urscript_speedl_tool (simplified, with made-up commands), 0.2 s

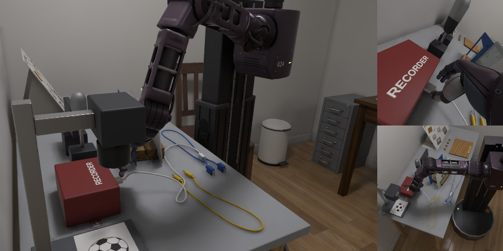R -159 373 678, -18 98 -10, -47 0 88, 31, tips 13 17 104, 18 61 105, 4 61 105, -10 61 102, -23 63 92. Base. Camera 445, 1 35 94, 100 -4 0

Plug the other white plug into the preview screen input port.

speedl(in_tool([-0.002, -0.001, -0.009, 0.00, 0.00, 0.00]), a=5)
rq_move(159)
set_thumb([0.000, 0.000, 0.000])
set_index([0.000, 0.000, 0.000])
set_middle([0.000, 0.000, 0.000])
set_ring([0.000, 0.000, 0.000])
set_little([0.000, 0.000, 0.000])
set_base([0.000, 0.000, 0.00])
